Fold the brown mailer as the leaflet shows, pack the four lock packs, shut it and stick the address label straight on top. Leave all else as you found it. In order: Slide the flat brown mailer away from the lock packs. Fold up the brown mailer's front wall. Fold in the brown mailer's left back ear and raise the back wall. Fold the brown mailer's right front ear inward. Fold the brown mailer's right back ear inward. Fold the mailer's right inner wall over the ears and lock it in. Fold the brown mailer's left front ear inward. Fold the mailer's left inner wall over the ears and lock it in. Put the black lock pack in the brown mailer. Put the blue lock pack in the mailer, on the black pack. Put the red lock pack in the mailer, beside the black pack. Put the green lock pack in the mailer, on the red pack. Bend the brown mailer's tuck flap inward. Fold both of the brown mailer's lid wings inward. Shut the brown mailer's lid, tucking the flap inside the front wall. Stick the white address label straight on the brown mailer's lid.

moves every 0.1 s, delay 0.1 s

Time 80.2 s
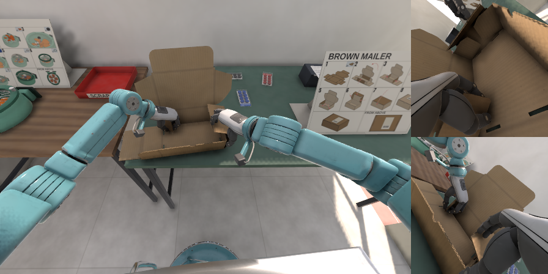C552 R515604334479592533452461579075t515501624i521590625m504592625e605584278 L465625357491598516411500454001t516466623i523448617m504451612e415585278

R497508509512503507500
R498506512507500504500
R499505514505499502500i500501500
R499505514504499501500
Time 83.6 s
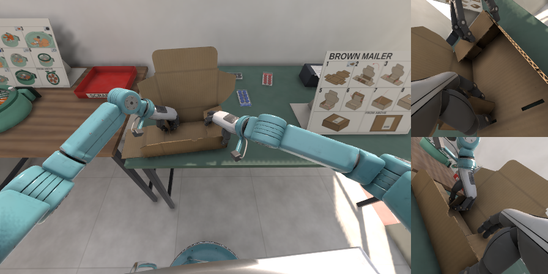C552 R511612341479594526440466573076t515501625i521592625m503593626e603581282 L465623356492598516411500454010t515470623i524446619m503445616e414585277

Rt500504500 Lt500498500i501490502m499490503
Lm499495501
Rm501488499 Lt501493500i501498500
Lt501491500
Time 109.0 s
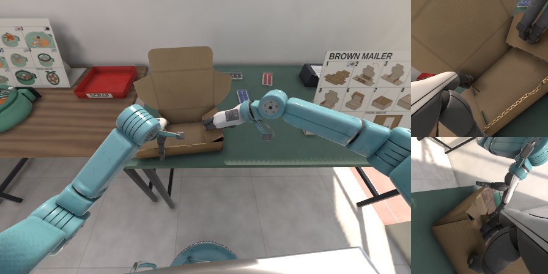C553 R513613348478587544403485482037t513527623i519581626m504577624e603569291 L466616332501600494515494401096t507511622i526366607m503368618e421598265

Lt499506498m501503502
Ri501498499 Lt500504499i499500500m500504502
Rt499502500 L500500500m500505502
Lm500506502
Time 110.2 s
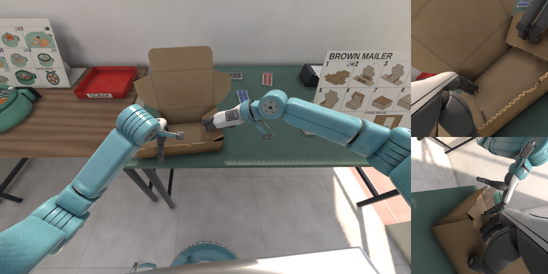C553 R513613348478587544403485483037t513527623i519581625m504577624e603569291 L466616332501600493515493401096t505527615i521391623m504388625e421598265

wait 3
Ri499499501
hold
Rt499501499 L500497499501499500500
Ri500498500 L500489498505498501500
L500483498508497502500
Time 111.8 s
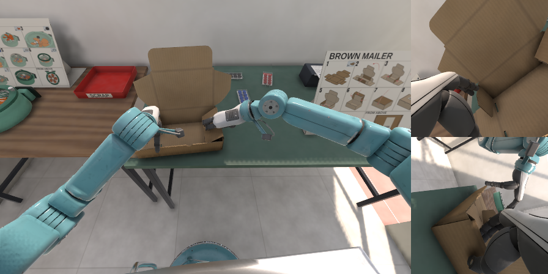C553 R513613348478587544403485483037t512526623i519580625m504577624e603569291 L461606339494598520525521405096t504529613i522391623m504390625e418596266

L500500500501500500500t502500500
Lt504500500
Lt503500501
Lt499498501
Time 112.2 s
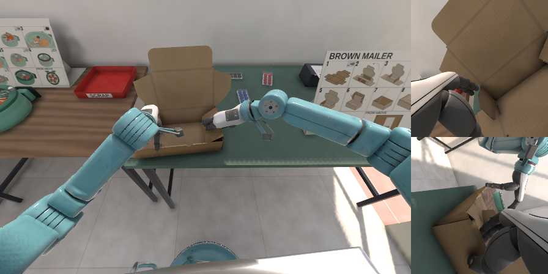C553 R513613348478587544403485483037t513527623i519581625m504577624e603569291 L460605340494597522525523406096t506530613i522391623m504390625e418596265

L500501495499501500500t500499501
L500502490498503500500t504500500
L500505490t505501500
L500508495t504502499
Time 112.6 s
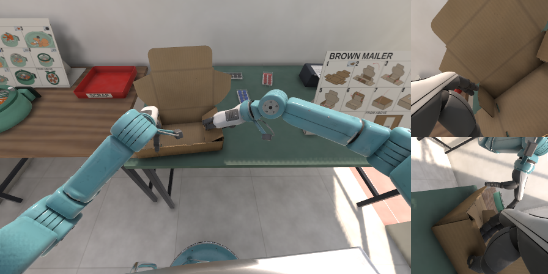C553 R513613348478587544403485483037t513527623i519581625m504577624e603569291 L460606337495598520523521405096t508528615i522391623m504390625e416597264

L500507501500501500500t501502499
L499504504t501502499
L499503504t500501500
L500503502t499500500
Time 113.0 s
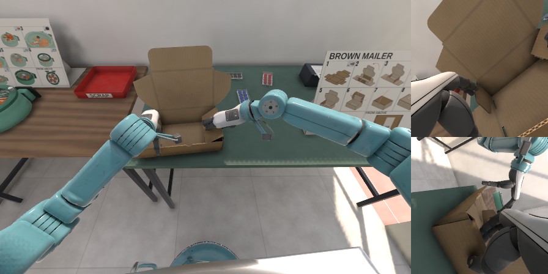C553 R513613348478587544403485483037t513527623i519581625m504577624e603569291 L460608337495598520522521405096t511530614i522391623m504390625e416597263

L501504499
Ri500499501 L501505495
L501506494m501501500
Rt500502499 L501506494m501503500
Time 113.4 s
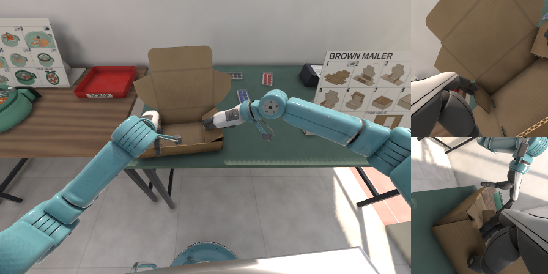C553 R513613348478587544403485483037t513527623i519581625m504577624e603569291 L460610337495598521522521405096t510530614i522391623m504388625e416598262

L500506494m501506501
L500507495m501508501
L500507496m500509502
Ri501498499 L500506497
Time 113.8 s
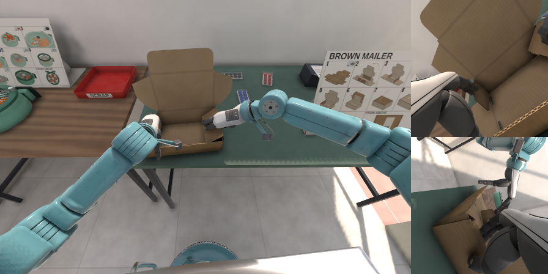C552 R513613348478587544403485482037t513527623i519581626m504577624e603569291 L461612335495598521522522405096t510530614i522391623m505391624e415599259

L500505499m499504502
Rt500501500 Lm499501502
Ri500499500 Lm499498501
Lm500495500
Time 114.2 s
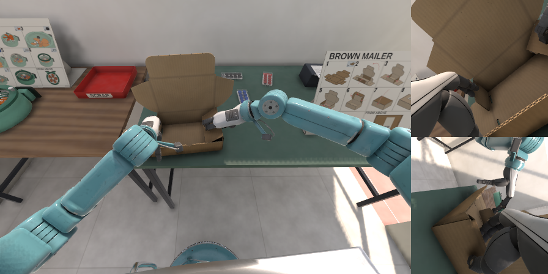C552 R513613348478587544403485482037t512527623i520580625m504577624e603569291 L461612334495597522522522405096t510530614i522391623m504395626e415600259

Rt500502500 Lm501491498
Lm503491497
Lm503495497
Lm503501499
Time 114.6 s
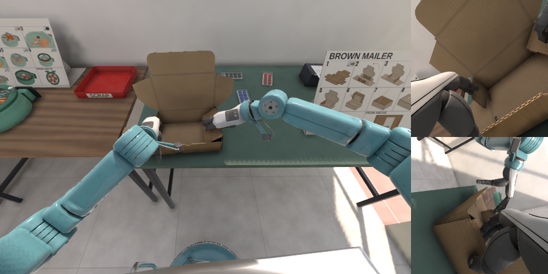C552 R513613348478587544403485483037t513527623i519581625m504577624e603569291 L461612334495598521522522405096t510530614i522391623m504383623e415600259

Lm502507502
hold
Lm501506502
Rt500501500
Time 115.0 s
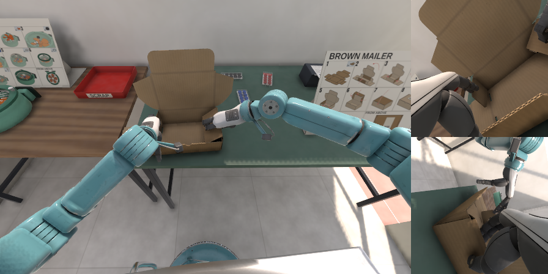C552 R513613348478587544403485483037t513527623i519581625m504577624e603569291 L461612334495598521522522405096t510530614i522391623m506385623e415600259

hold
L500501500
L500495500
L500487500m500503501
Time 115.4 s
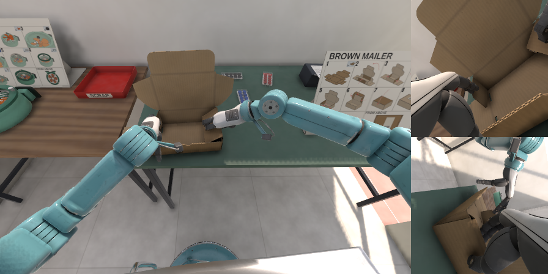C553 R513613348478587544403485483037t513527623i519581625m504577624e603569291 L461612334495598521522522405096t510530614i522391623m507387623e415600259

L499486503m501503500
Rt500501500 L497492508500501499500e497493508
L497497511500502500500
L496498511500503500500
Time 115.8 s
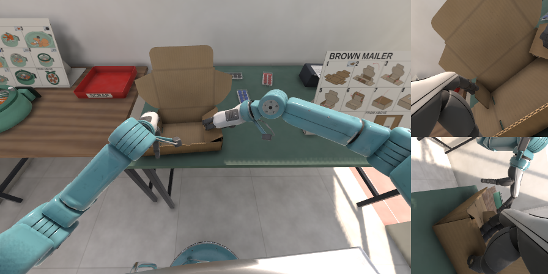C553 R513613348478587544403485483037t513527623i519581625m504577624e603569291 L460608335495598521521521405096t510530614i522391623m508391624e415598262

L498498507
Ri500498500
Rt500501500 L500500501
Rt500501500
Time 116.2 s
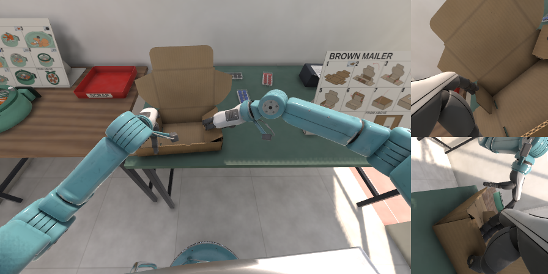C553 R513613348478587544403485483037t513527623i519581625m504577624e603569291 L459608338496598521519521404096t510530614i522391623m508391624e414596263

Rt500500499
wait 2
Lm497492498
Rt500501500
Lm497494499
Lm499496500
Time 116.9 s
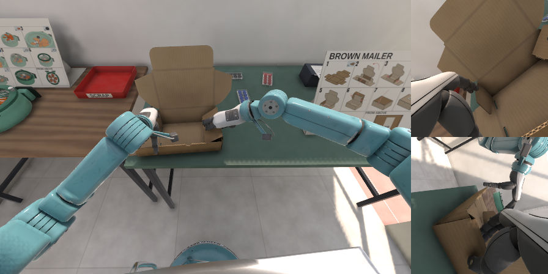C553 R513613348478587544403485482037t513527623i519581625m504577624e603569291 L459608338496598521519521404096t510530614i522391623m505383622e414597263

Lm499497500
Lm499497500
Rt500501500 Lm500497500
Lm500497499
Lm500496499
hold
Rt500502500
hold
Ri500497500
Rt500502500 L500502502499500500500
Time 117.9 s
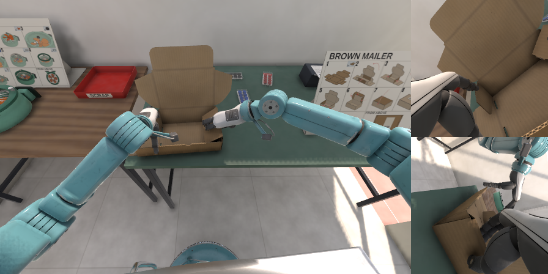C553 R513613348478587544403485482037t513527623i519581625m504577624e603569291 L459608338496598521519521404096t510530614i522391623m504375621e414597263

L501505505498500500500
L501506506
Ri501498500 L501506503
Rt500501500 L501506499t498500500
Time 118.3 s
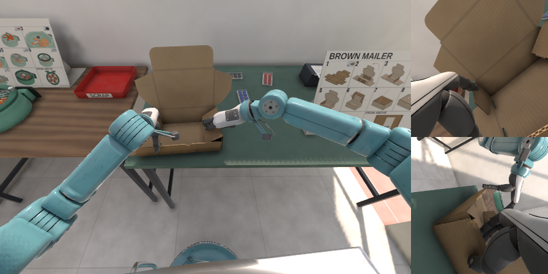C553 R513613348478587544403485483037t513527623i519581625m504577624e603569291 L460609340496598519519519404096t510530614i522391623m504375621e415596264

L500506496
L500506495t497499500
L500506494t496500499
L500506494m500502501
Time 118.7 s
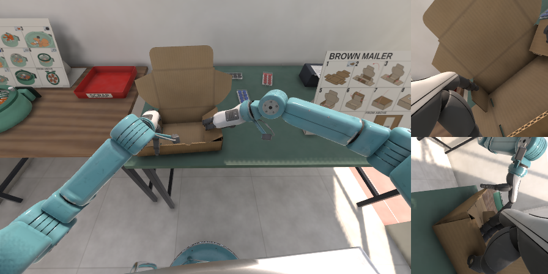C553 R513613348478587544403485483037t513527623i520581625m504577624e603569291 L460611339496598519519520404096t507529614i522391623m504373620e415597262

L500506494t501501499m500506503
Rt500501500 L501507495t504501500m500508504
L501507495t505501500m500508504
Ri500498500 Lt505501500m500509504
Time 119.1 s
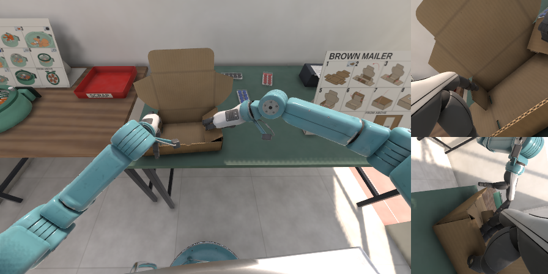C552 R513613348478587544403485483037t513527623i520581625m504577624e603569291 L460613337496598520519521404096t508530613i522391623m504373620e414598260

Rt500501500 L500505498t503501500m500509504
Lm500509504
Ri500498500
Rt500500499 Lt498500500m501507503
